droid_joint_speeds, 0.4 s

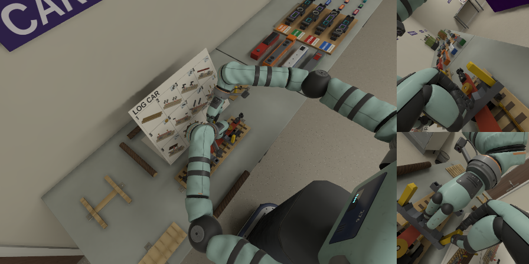R joints 80 33 -60 54 136 -83 -38, 584 -52 983, -1 6 -100, -3 100 6, 0, tips 14 32 104, 14 49 105, 5 38 53. L joints 68 25 -52 71 111 -69 -26, 533 -50 947, 4 -17 -98, -2 98 -17, 0, tips 18 -37 67, 16 -32 100, 5 -37 62. Torso joints 274. Base. Camera 301 310 1711, 36 -34 -87, -74 -67 -4

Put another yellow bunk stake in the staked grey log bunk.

[-0.02, 0.02, 0.00, 0.04, -0.01, 0.02, 0.01, 1.00, -0.004, -0.028, 0.010, -0.003, 0.029, 0.013, 0.000, 0.000, 0.000, 0.05, 0.06, 0.01, 0.09, 0.03, -0.04, 0.10, 1.00, 0.000, 0.000, 0.000, 0.000, 0.003, 0.000, 0.000, 0.000, 0.000, 0.000, 0.000, 0.000, 0.000]
